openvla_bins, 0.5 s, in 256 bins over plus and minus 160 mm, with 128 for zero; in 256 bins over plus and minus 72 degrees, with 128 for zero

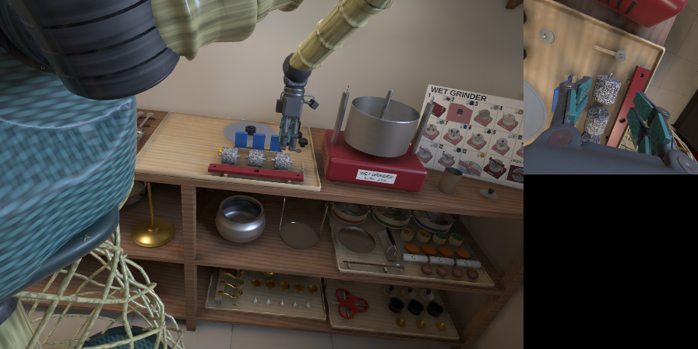R 82 -106 1064, -11 91 40, -2 40 -92, 70. Base. Camera 581, 10 -84 -54

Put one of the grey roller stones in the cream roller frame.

127 134 132 128 128 128 160 128 128 128
